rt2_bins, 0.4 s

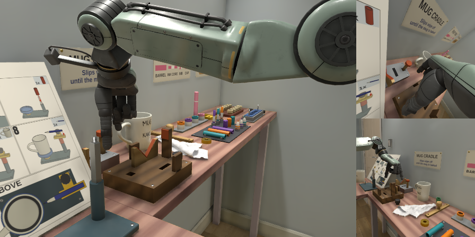R 580 -393 120, 0 -2 -100, -10 -99 2, 76, tips 19 -9 149, 20 121 150, 8 52 90, -13 48 80. Base. Camera 513 215 299, -13 -96 -23, -99 13 3

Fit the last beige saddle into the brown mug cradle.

0 149 124 129 126 127 185 86 128 128 128 128 128 128 128 128 128 128 128 128 128 128 128
